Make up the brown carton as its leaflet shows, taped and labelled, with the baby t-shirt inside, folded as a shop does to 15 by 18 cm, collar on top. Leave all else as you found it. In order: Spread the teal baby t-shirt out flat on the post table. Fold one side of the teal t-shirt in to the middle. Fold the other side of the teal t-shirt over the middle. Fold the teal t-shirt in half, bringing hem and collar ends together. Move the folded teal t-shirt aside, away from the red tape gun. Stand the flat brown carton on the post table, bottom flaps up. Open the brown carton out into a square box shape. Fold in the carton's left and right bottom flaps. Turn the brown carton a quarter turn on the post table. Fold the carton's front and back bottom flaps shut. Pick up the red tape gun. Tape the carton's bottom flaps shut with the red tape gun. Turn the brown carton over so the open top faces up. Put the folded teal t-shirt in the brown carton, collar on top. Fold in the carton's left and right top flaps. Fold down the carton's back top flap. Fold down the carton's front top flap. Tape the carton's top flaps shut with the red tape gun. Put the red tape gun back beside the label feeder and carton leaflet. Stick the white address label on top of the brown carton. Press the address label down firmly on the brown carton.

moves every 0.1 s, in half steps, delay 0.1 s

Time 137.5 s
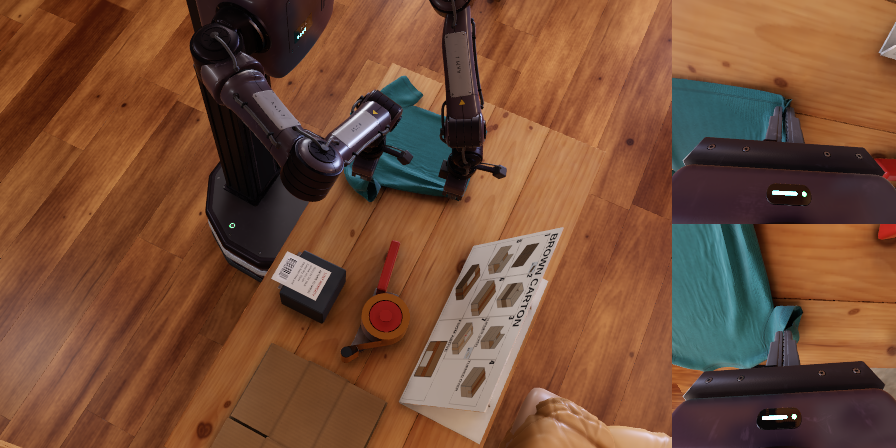C565 R524890465500600500466500406001e494782411 L576901458500600500467500406004e563792521

R505484520 L499488504
R505488521 L500492506498500501500
R507490521 L501494508
R507490521498500501500 L501496508496500501500
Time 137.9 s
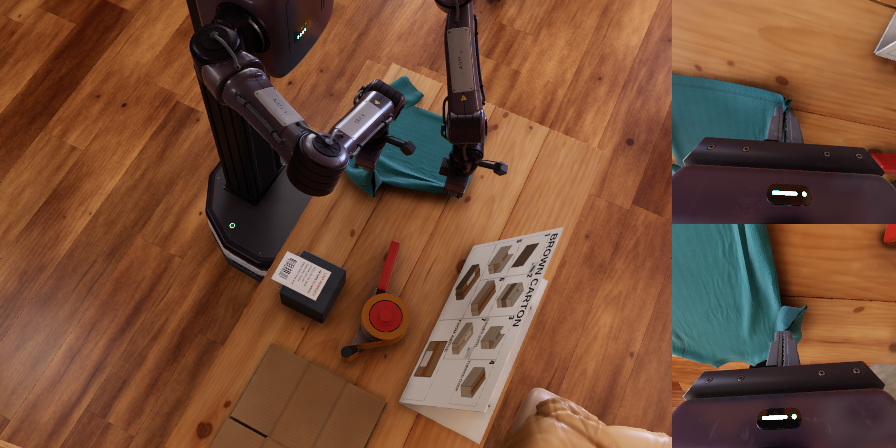C565 R525887469500600500467500406001e496782413 L577899459500600499467499405003e565791523

R508490523 L501496510494500502500
R507490527497500499500 L502496512492502503500
R507492527 L504494511491500503500
R507492527498500501500 L503496509491500503500
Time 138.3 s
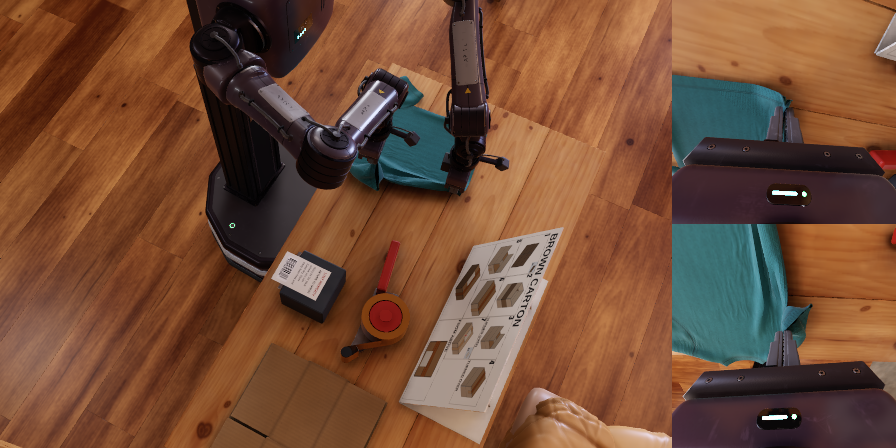C565 R527885474500600498467499406001e501781417 L577898460498600495467495406003e569790528

R509494526 L502496512491500503500
R509496526498500501500 L501496510491500503500
R509498526496500501500 L501496510491500503500
R510500528 L501498508491500503500
